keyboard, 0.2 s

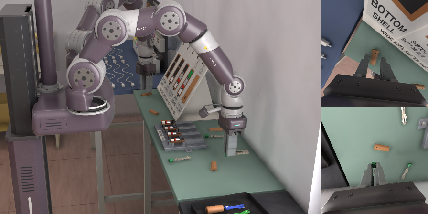R 221 653 1313, 1 100 -1, -24 1 97, 11. L -63 689 2027, 0 100 0, 59 0 -81, 34. Base. Camera 722, 0 36 93, 100 0 0

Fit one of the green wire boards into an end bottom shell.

R> a37 r2 w46 e1 l1 x3
